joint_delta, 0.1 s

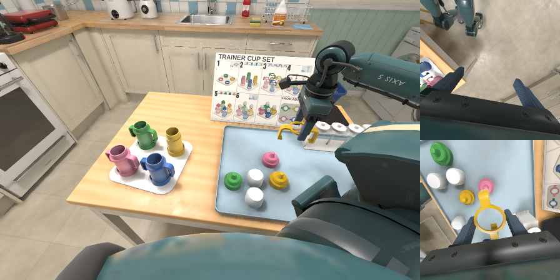R joints 92 104 -89 117 -89 93 -35, 289 -487 177, -1 0 -100, 74 -68 -1, 63. L joints 21 109 14 123 -54 108 -142, 262 361 371, 0 0 -100, 0 100 0, 110. Torso joints 345. Base. Head -32 45. Camera 98 -43 525, 60 -37 -71, -53 -85 0

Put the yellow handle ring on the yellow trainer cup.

R489397513505506500618490 L500500500499500500500500 B500500500
